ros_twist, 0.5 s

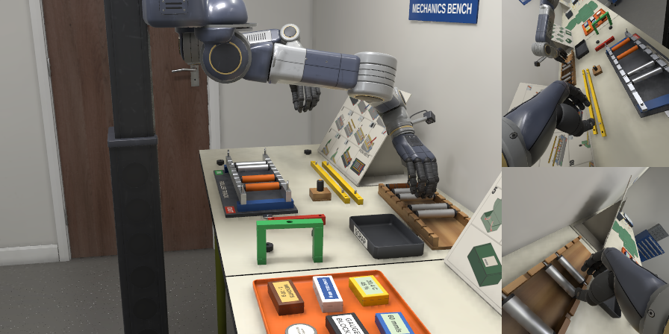R 552 -197 75, -2 -13 -99, 12 -98 13, 37, tips 15 20 124, 21 72 126, 4 73 125, -13 73 121, -28 75 109. L 401 301 204, 0 0 -100, -9 100 0, 26, tips 15 -26 125, 21 -67 126, 4 -67 125, -13 -68 122, -27 -69 109. Base. Camera -125 -1363 511, 21 94 -28, 98 -22 -2

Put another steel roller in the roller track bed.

right_twist: {linear: {x: 0.044, y: -0.057, z: -0.037}, angular: {x: -0.05, y: -0.06, z: -0.41}}
right_gripper: {position: 0.037}
right_thumb: {thumb_x: 0.000, thumb_y: 0.000, thumb_z: 0.000}
right_index: {index_x: 0.000, index_y: 0.000, index_z: 0.000}
right_middle: {middle_x: 0.000, middle_y: 0.000, middle_z: 0.000}
right_ring: {ring_x: 0.000, ring_y: 0.000, ring_z: 0.000}
right_little: {little_x: 0.000, little_y: 0.000, little_z: 0.000}
left_twist: {linear: {x: 0.000, y: 0.000, z: 0.000}, angular: {x: 0.00, y: 0.00, z: 0.00}}
left_gripper: {position: 0.026}
left_thumb: {thumb_x: 0.000, thumb_y: 0.000, thumb_z: 0.000}
left_index: {index_x: 0.000, index_y: 0.000, index_z: 0.000}
left_middle: {middle_x: 0.000, middle_y: 0.000, middle_z: 0.000}
left_ring: {ring_x: 0.000, ring_y: 0.000, ring_z: 0.000}
left_little: {little_x: 0.000, little_y: 0.000, little_z: 0.000}
cmd_vel: {linear: {x: 0.000, y: 0.000}, angular: {z: 0.000}}
